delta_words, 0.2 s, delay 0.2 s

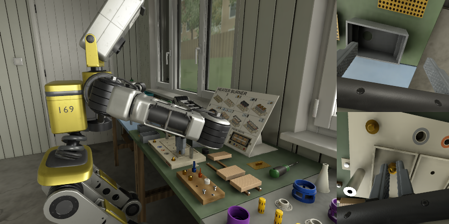R 52 362 785, 0 100 0, -75 0 66, 13. L -171 336 1151, 0 100 0, -91 0 -41, 110. Base. Camera 398, 0 23 97, 100 1 0

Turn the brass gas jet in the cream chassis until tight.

R right 0 cw 54 close 4 L right 0 B500500500
